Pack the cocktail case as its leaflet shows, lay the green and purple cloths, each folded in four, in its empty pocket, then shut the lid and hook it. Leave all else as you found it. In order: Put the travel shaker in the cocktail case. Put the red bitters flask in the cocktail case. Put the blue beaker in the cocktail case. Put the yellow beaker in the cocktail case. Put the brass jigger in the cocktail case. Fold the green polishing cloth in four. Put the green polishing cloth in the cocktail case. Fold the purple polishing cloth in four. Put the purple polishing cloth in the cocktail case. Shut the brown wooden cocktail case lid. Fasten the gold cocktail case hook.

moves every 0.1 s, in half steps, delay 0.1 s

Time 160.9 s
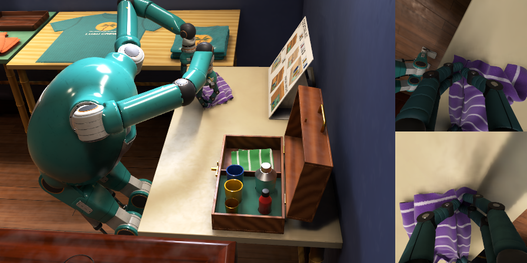C534 R496752668500600500407500464000t500491644i512510646m488501645e475697596 L480751718501600500594499534000t500508645i512496646m488495646e415669748

Ri500486493
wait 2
R502492501 L502494501
R503478500 L504482501
R506456499500502500500 L510462500500502500500
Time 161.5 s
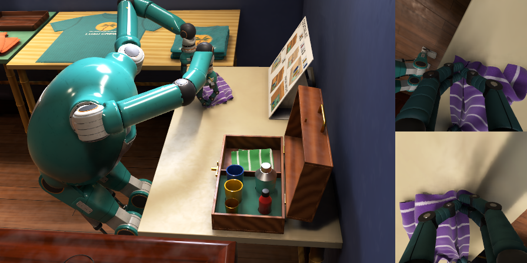C534 R496752668500600500407500464000t500493644i512504644m488501645e475697596 L480751718500600500594499534000t500507645i512497646m488495646e415669748

R510438500500504500500 L516446499
R516424494500506497500 L525432496500504500500
R521418490501506496500 L536422491502506497500
R530412482503508492500 L545412488502508494500e533512508
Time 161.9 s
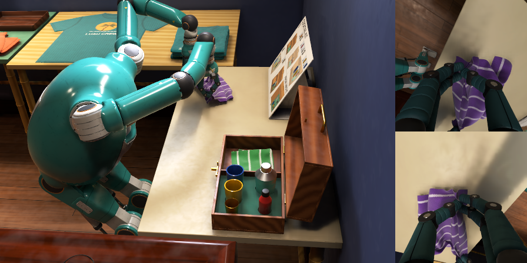C534 R498742668500600500406500466000t500493644i512504644m488501645e474690597 L483742718501600500594499533000t500507645i512497646m488495646e416669748

R535408478501508491500 L550408484501508491500e546516508
R535408471501510491500 L553410476501510491500
R534416465502510490500 L554418467504510491500
R538422453502512490500 L560424456502512490500
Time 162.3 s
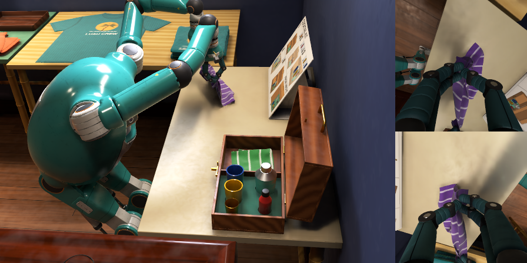C534 R505720663507600501404507472000t500493643i512504644m488501645e473678595 L494720713507600501596493526000t500507645i512497646m488495646e425671749

R539430444502514490500 L563430449502512490500
R538432439501514488500 L564434442502514490500
R537434436501514488500 L564436440502514490500
R537438436500512490500 L564440440501514488500
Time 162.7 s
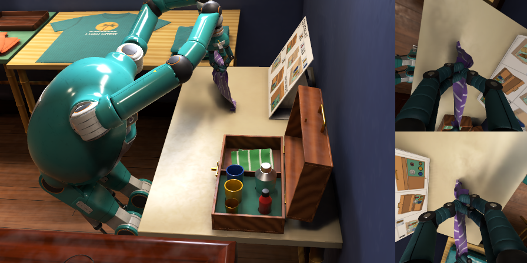C534 R514704651515599501403515482000t500493643i512504644m488501645e474669586 L507705703514599502598485517000t500507645i512497646m488495646e445675746

R537444436500512490500 L562444439501514488500e594500453
R537456436500514490500 L562454436501512488500e581492449
R538466434500514490500 L562466436501512488500e563482451
R540476433500512490500 L562478436500512490500e554478450
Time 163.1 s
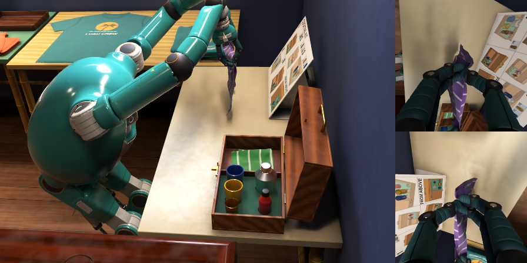C534 R522693638523597500403523491000t500493643i512504644m488501646e475663577 L520692689522597500597478507000t500507645i512497646m488495646e465676737

R538482434501510491500 L560482435500512490500e546476452
R540484435501510491500 L560484435500510490500e543476449
R540484435500512490500 L560484435500510490500e541482448
R536486437499512492500 L556486437500510490500
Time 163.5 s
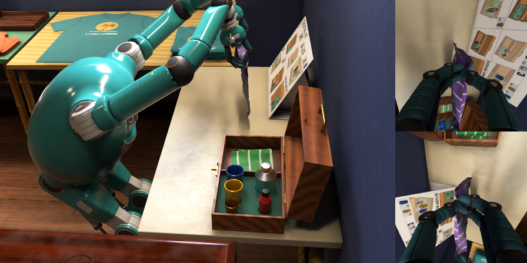C534 R531688623529596498404529499000t500493643i512504644m488501646e476662566 L533688675528596498596472499000t500507645i512497646m488495646e476671726

R536486442499510492500 L553486442500510490500
R528490456500508493500 L541488455500508493500
R518492471 L527492472501506496500
R507496486500502497500 L512496489
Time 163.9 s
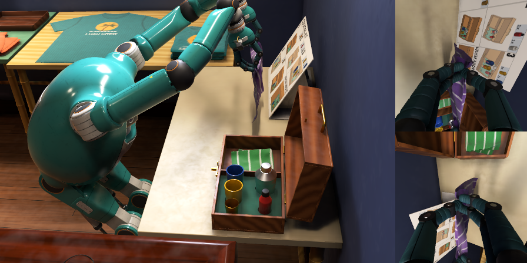C534 R537685612534594495406534506000t500494643i512504644m488501646e476661559 L543685663533594496594466493000t500507645i512497646m488495646e484669714

L502500497500500497500
hold
hold
hold
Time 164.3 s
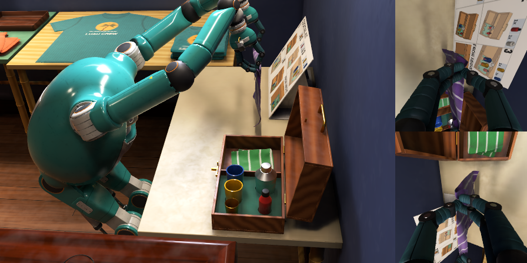C534 R539684609536593495407536507000t500494643i512504644m488501646e476661558 L546685660535594496593465491000t500507645i512497646m488495646e485669713

hold
hold
hold
hold
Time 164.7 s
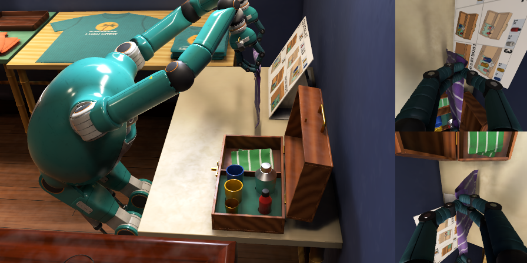C534 R539685609536593495407536507000t500494643i512504644m488501646e476661558 L546685661535593496593465491000t500507645i512497646m488495646e485669713

hold
hold
hold
hold
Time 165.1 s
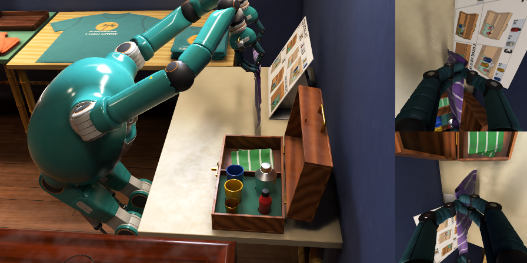C534 R539685609536593495407536507000t500494643i512504644m488501646e476661558 L545685661535594496593465491000t500507645i512497646m488495646e485669713

hold
hold
hold
hold
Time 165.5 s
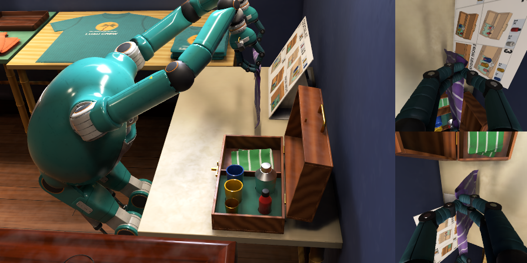C534 R539685609536593495407536507000t500494643i512504644m488501646e476661558 L545685661535594496593465491000t500507645i512497646m488495646e485669713

hold
hold
hold
hold
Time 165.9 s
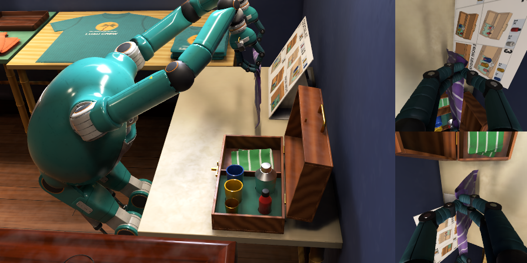C534 R539685609536593495407536507000t500494643i512504644m488501646e476661558 L545685661535594496593465491000t500507645i512497646m488495646e485669713

hold
hold
hold
hold
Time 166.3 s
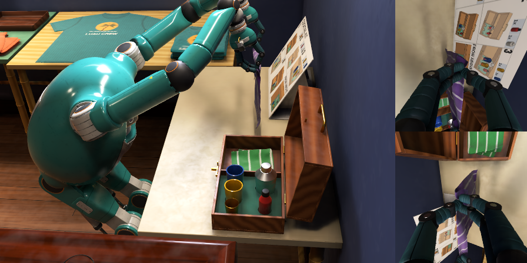C534 R539685609536593495407536507000t500494643i512504644m488501646e476661558 L545685661535594496593465491000t500507645i512497646m488495646e485669713

hold
hold
hold
R500512500500500503500 L500512500
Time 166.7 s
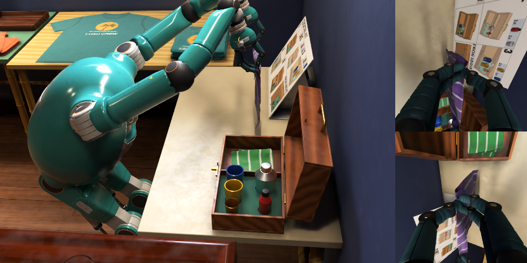C534 R539685609536593495407536507000t500494643i512504644m488501646e476661558 L545685661535594496593465491000t500507645i512497646m488495646e485669713

R497530500 L499530502500502503500
R491554503501500506500 L492554501501502506500
R481570503501500508500e511524471 L481570503500502507500
R463580504502500511500e511526464 L462580505500500510500
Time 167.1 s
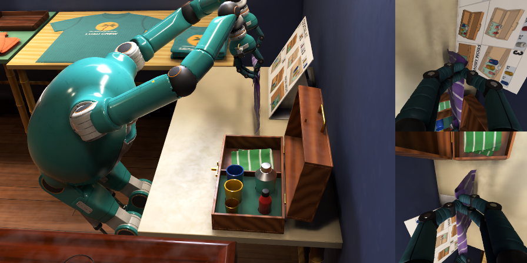C534 R537693610533594495406533507000t500494643i512504644m488501646e478664556 L544693661533594496594467490000t500507645i512497646m488495646e484671715

R447582507501500513500 L447582507501500513500
R434580508502500514500 L434580508501500516500
R427578510503500517500 L427578510501500516500
R424576511502500518500 L423576510502500518500
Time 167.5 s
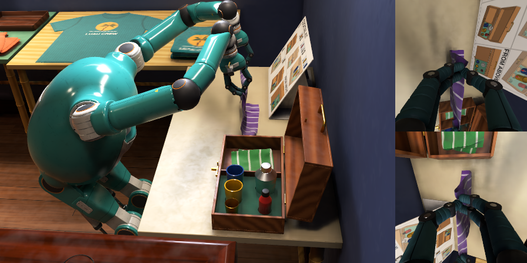C534 R525710611524597497403524507000t500494643i512504644m488501646e480671548 L532710663524597497597476490000t500507645i512497646m488495646e481677723

R424574511502500518500 L423574510501500520500
R424574508502500521500 L423574510502500521500
R423574510503500524500 L421574508502500521500
R423574510503500524500 L421572508502500526500e479506520
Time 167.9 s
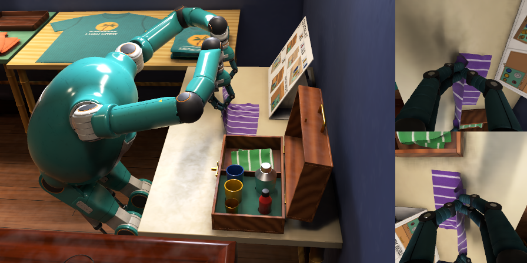C534 R508726614510599498401510508000t500493643i512504644m488501646e482680544 L515727665510599499599489490000t500507645i512498646m488495646e475681731

R423572510503500527500 L422570511503500527500e482510519
R428566509503500524500 L427564510503500524500e487516515
R434560510502500521500 L434560508501500523500e489514512
R443550509502500518500 L442550506502500518500
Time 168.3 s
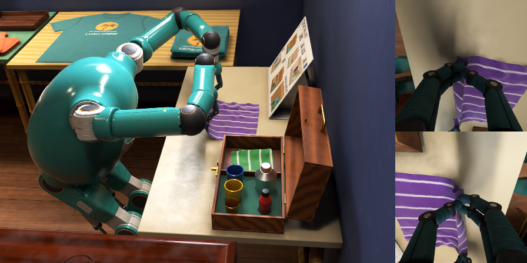C534 R491741616493600501401493508000t500493643i512504644m488501646e483690542 L498741667493600501599507490000t500506645i512498646m488495646e471684735

R455540505501500516500 L452538506502502514500
R468526504502500511500 L468526504500500510500
R479516502 L481516503500500507500
R490508500500500503500 L490508500
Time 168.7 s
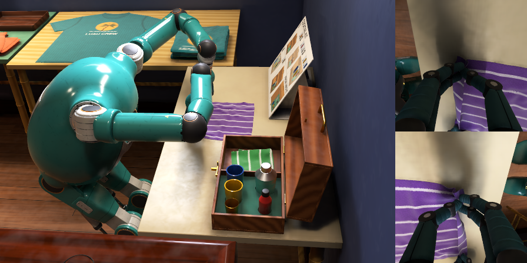C534 R482749617483599502402483508000t500493643i512504644m488501646e483697542 L489749669484599502598517490000t500506645i512498645m488495646e470686736

hold
R500500500 L500500500
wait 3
Lt500477487i500516491m500518491
Rt500512493i500494496m500492494 Lt500486491i500508494m500510494
Rt500497499i500507500m500508499 Lt500502498i500493499m500495499
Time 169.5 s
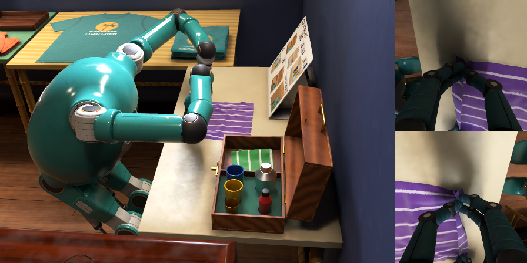C534 R481749617482598502402482508000t500493643i512504644m488501646e483698542 L488749669483598502598517489000t500506645i512498645m488495646e469686737

Rt500486502i500515502m500519501 Lt500514501i500483501m500485501
Rt500483503i500516503m500520502 Lt500517502i500482502m500484501
hold
Rt500495501i500505501m500506501 Lt500505501i500494501
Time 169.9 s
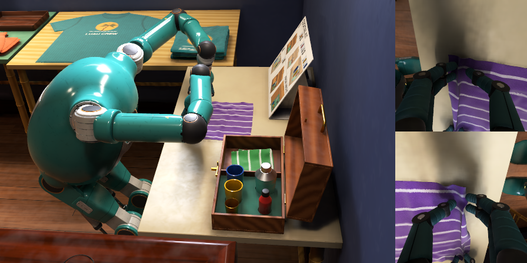C534 R481749617482598502402482508021t500480645i512518646m488518646e483698542 L488749669483598502598517489021t500520645i512482646m488482646e469686737

Rm500501500 Lt500501500i500499500m500499500
L498500499
R497500500 L497500500
L497500500
R494500501 L497500500
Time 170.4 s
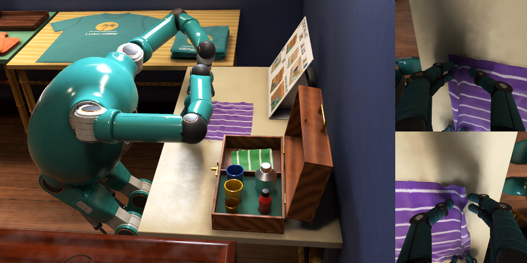C534 R481749617482598502402482508026t500478646i512521647m488521647e483698542 L488749669483598502598517489026t500522645i512479647m488479646e469686737

R494500501 L494500501
R494500501 L494500501
R494500501 L494500501
hold
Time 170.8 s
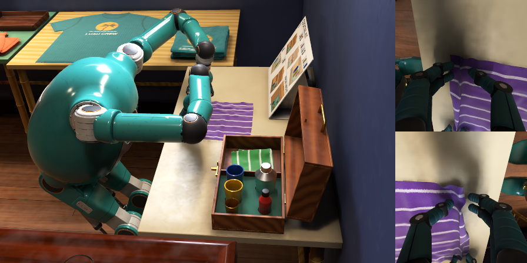C534 R480749618482598502402482508026t500478646i512521647m488521647e483698542 L487749669483598502598517489026t500522645i512479647m488479646e469686737

R497500500 L496500499
R497500500
Rt500498500i500502500m500502500 L497498500t500502500i500498500m500498500
R498490499 L499490502
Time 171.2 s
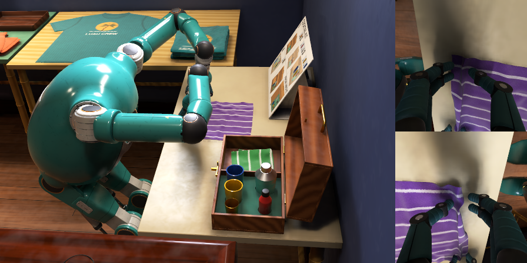C534 R479749618482598502402482508026t500478646i512521647m488521647e483698542 L486749669483598502598517489026t500522645i512479647m488479646e469686737

R500478500 L502478501
R508464496500502497500 L508466499500500497500
R520458492499504494500t500497500i500504500m500503500 L522458496500502493500t500503500i500497500m500496500
R543464484498508486500 L546464493499506487500i500497500
